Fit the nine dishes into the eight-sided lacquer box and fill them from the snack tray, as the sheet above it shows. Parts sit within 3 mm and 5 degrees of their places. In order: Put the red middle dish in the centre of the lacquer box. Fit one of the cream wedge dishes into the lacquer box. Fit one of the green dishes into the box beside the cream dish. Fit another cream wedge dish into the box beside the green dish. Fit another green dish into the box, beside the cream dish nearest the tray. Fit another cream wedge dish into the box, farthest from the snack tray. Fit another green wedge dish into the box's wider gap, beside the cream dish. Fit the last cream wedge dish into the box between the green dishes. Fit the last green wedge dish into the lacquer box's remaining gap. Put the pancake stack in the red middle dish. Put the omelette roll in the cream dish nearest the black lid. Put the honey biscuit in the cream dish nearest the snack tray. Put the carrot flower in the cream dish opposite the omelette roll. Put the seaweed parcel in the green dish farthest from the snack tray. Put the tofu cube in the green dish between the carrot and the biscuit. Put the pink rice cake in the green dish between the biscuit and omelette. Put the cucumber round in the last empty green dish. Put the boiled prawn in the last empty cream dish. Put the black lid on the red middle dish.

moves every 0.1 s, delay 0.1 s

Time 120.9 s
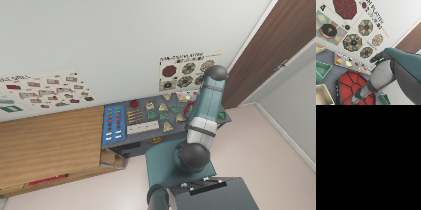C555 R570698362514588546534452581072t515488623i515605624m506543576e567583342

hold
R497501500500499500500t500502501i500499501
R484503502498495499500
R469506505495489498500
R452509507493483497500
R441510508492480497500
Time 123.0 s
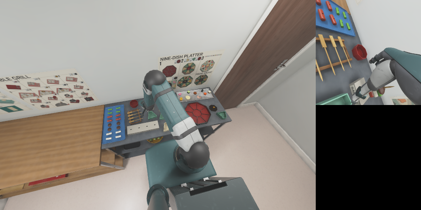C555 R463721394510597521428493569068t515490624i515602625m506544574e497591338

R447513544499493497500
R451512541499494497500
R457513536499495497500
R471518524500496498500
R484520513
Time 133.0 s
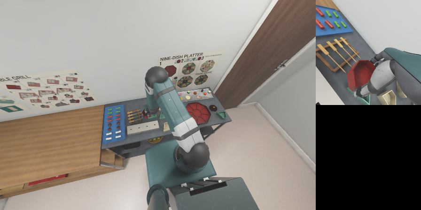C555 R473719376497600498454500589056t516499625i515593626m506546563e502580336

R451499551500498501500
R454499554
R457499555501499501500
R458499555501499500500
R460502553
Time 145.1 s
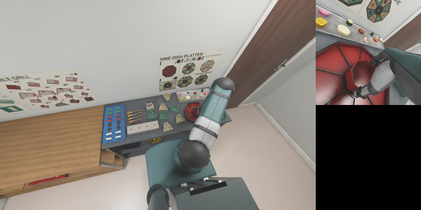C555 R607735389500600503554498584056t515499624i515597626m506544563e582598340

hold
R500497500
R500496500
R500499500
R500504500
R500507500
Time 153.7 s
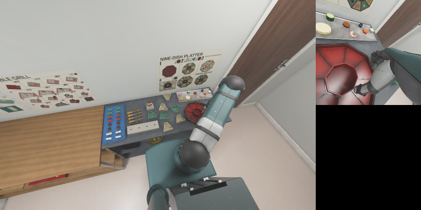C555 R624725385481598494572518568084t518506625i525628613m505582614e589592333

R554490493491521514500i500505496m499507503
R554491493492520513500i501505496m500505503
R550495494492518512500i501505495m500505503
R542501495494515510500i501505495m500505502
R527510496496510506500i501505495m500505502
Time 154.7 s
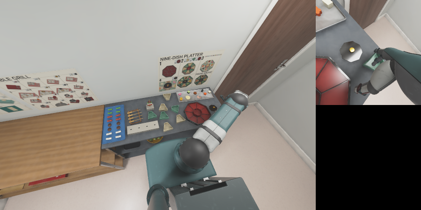C555 R651727382454589491583546532096t518506625i526639602m504599622e602612327

Ri501503496m500504501
Rm500505501
Ri500503497m500504501
Rm500505501
Rm500505501
Ri500499501m500505501
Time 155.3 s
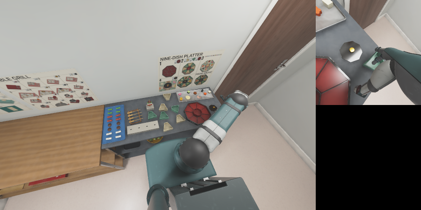C555 R651727382454588491583546532096t518506625i526643598m504607624e602612327

Rt500498500
Rt500497500i500498502m500501500
Rt500496500
Rt500496500
Rt499495499
Rt499494499
Rt499494499
Rt499495499
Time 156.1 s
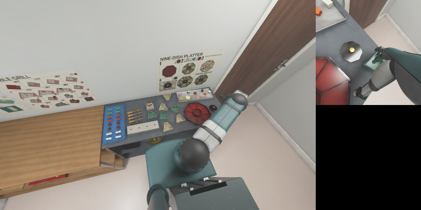C555 R651727382454588491583546532096t517496624i526642599m504612625e602612327

Rt499496500
R500501500
R501507500
R501514500
R501520500
R500521501500502500500
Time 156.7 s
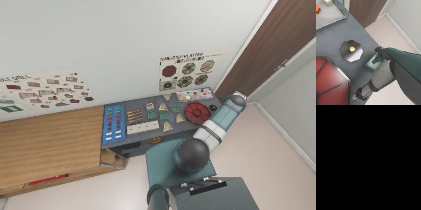C555 R652732382454588491583546532096t516492624i526642599m504612625e602618327

R499515506502512501500
R498507512504524503500t500501500
R501501514505531504500
R505499513505534504500
R508498512505534504500
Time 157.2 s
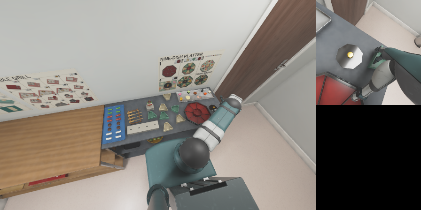C555 R652735388451586516587550499096t516493624i527642599m504612625e601624328

R511498512505535504500
R513497511505535504500
R514497510504534505500
R516497509504533504500
R516498508504531504500
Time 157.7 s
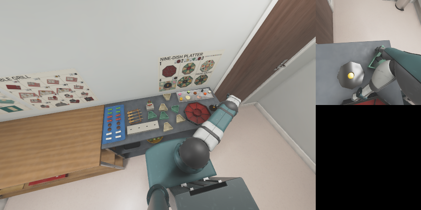C555 R659734395463580547570557458096t516493624i527642599m504612625e601629327

R514498505504526503500
R510498503503520502500
R506499502502511501500i499500500
R502500501
hold
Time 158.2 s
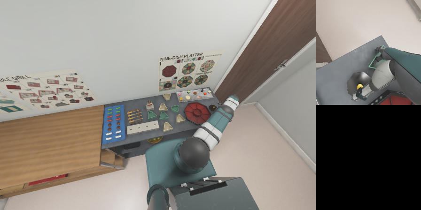C555 R665733397480576561549562439096t516493624i526642599m504612625e600638326

R500500500500500500500
hold
hold
R499500500
R498500499499497500500i501500500
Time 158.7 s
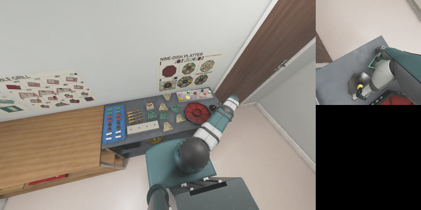C555 R665733397480576561549562439096t516493624i526642599m504612625e600638326

R496498498499492499500
R495493498499490499500
R496482498499491499500
R491475498499491499500
R478471498498487499500i499500500
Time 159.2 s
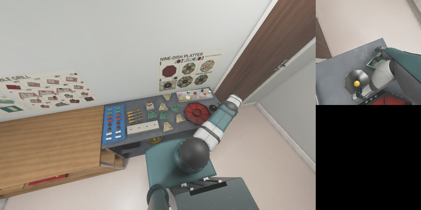C555 R663728396473578557558560445096t516493624i527642599m504612625e601630327

R462478498497481499500
R447489497496474499500
R437499494495468499500
R434502493495465499500
R434502492495464499500
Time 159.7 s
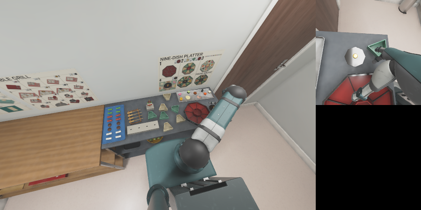C555 R634722393453582533580555476096t516493624i526642599m504612625e594600332

R434501491495463499500
R433501491495462499500
R434501491495460499500
R436501491495459499500
R438500491496459499500
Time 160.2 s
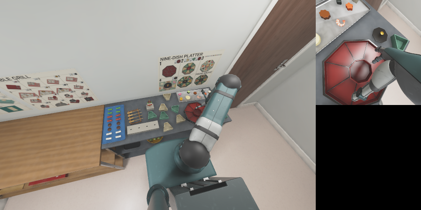C555 R603722387447584494581553525096t516493624i526642599m504612625e584591337

R440500493496459499500
R442500495496459499500
R445500497496459499500
R447499499497458499500
R449499502497459499500
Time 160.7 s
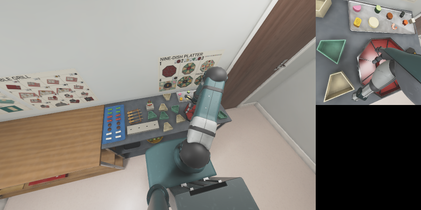C555 R572722382473584452539555574096t516493624i526642599m504612625e564585344

R450499505497459499500
R451499508497459499500
R451499511497459500500
R451499514497460500500
R453499515497461500500
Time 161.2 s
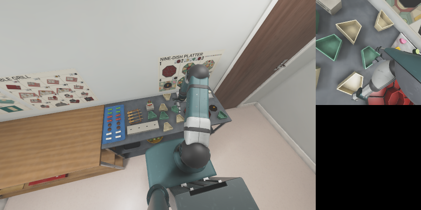C555 R550722385511581443486558580096t516493624i526642599m504612625e549586348

R459503514498466500500
R470509512499476500500
R483511507499486500500
R493506504
R499502501
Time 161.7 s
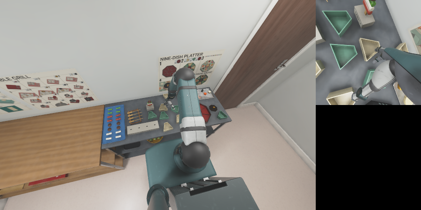C555 R535725391536579451452561563096t516493624i526642599m504612625e536592350

hold
hold
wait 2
R501499500
hold
hold
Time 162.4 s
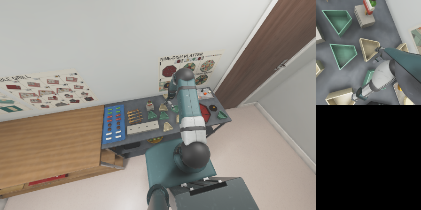C555 R535724391536580451453561564096t516493624i526642599m504612625e536592351

hold
R500508500
R499516499501501500500
R497521498501505500500
R494519497501512500500
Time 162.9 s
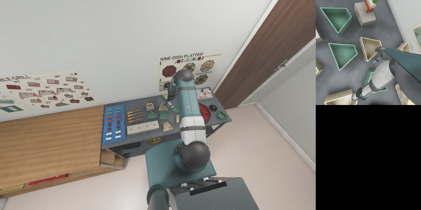C555 R535729391535580451453560565096t516493624i526642599m504612625e535595351

R490512493500525500500
R487504490500535500500
R485500490500540500500
R484500490500541500500
R482500492500540500500
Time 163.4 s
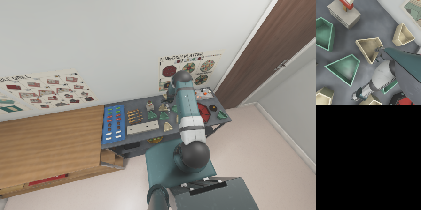C555 R527733386500580440500560580096t516493624i526642599m504612625e533597352

R480500493500537500500
R482500496500531500500
R486500498500524500500
R492500499500513500500
hold
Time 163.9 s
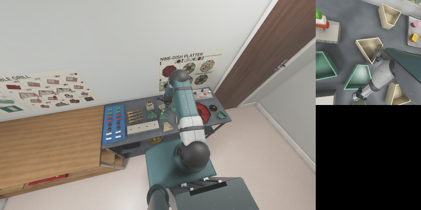C555 R518733384472580446537560571096t516493624i526642599m504612625e530595351

R500500500500501500500
hold
hold
R503498499500495500500
R505495498500490500500
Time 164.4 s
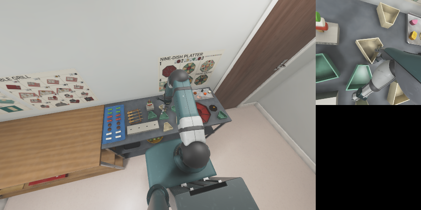C555 R518733384472580447538560570096t516493624i526642599m504612625e529595351

R505488498501489500500
R502482496500491500500
R494480485500491500500
R486482472500490500500
R479489461500487500500
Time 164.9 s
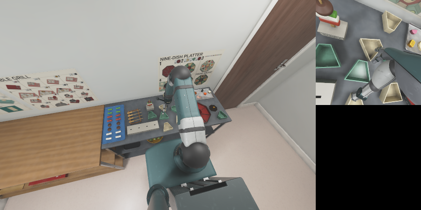C556 R518726379482580443524560577096t516493624i526642599m504612625e529588348

R477497457499486500500
R480501462499488500500
R485501472499491500500
R492501484500494500500
R497501494500498500500
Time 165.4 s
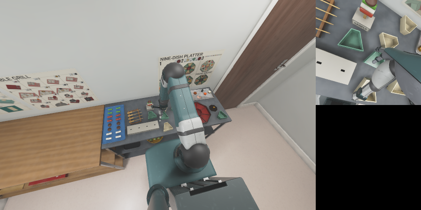C555 R509724361494580440508560580096t516493624i526642599m504612625e520581344

hold
hold
R499507500
R499514500499501500500
R498520501499503500500
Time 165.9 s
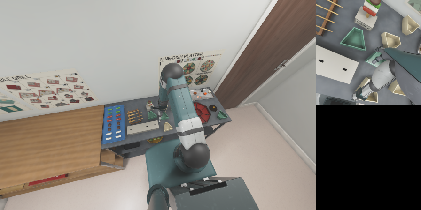C555 R508726361494580440508560580096t516493624i526642599m504612625e519581344

R497520501500506500500
R492514502500516500500
R487505505500528500500
R485500510500535500500
R486500514500536500500
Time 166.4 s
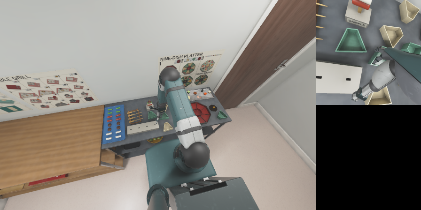C555 R503733363477580444531561573096t516493624i526642599m504612625e517589346

R488500517500536500500
R491500519501537500500
R495500519501537500500
R497500520500537500500
R501500522500537500500
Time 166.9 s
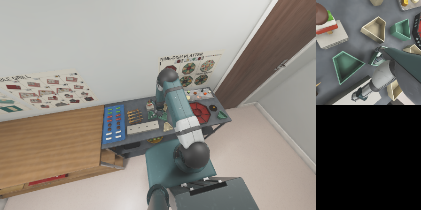C555 R497733374446580473572560534096t516493624i526642599m504612625e515590346

R504500523500538500500
R507500522500537500500
R509500521500537500500
R512500520501536500500
R514500518501534500500
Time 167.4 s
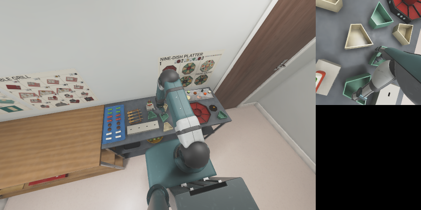C555 R501733387441580513578560482096t516493624i526642599m504612625e518593348

R513500514500528500500
R510500509500521500500
R506500505500512500500
hold
hold
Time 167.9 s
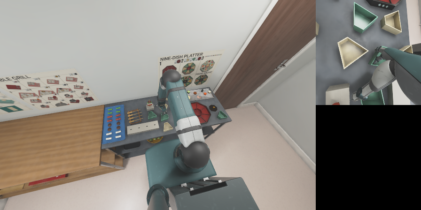C555 R506733392449580531568560458096t516493624i526642599m504612625e520593349

hold
hold
R499498497500494500500
R498495494500489500500
R497484494501490500500
R498474497501493500500
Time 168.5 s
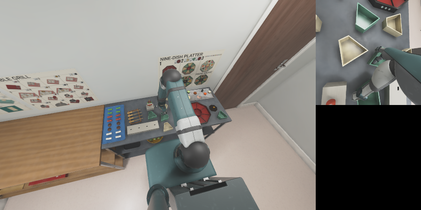C555 R505731390446580526572560465096t516493624i526642599m504612625e520592348

R499471498500496500500
R500475499
R500485500
hold
hold
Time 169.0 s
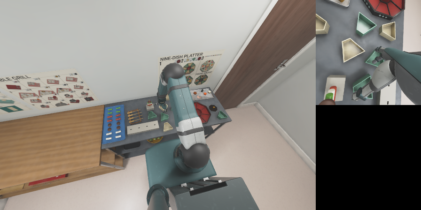C555 R504720389445580524573560469096t516493624i526642599m504612625e520582344

hold
Ri499494507m500515495
Ri498496505m500515494
Ri497495505m500515494
Ri498492507m500515492
Ri499492507m500512493
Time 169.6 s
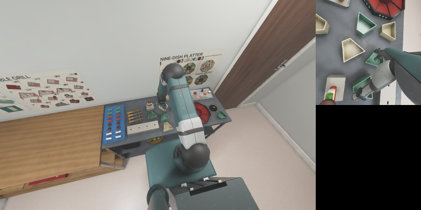C555 R504720389445580524573560469096t516493624i524637605m504627619e520582344

Rm500510494
Ri499493505m500507496
Rt501500500i499491506
Ri499491506m501505497
Rt502501500i500494504m501505497
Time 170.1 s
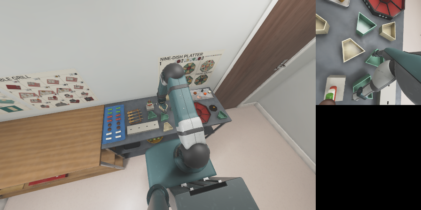C555 R504720389445580524573560469096t516492624i522623615m504643611e520582344

Ri500493504m500505497
Rt502500500i500490505m500504497
R500500498i499491505m500502498
R502500487500496500500t501499500
R503500473500492500500
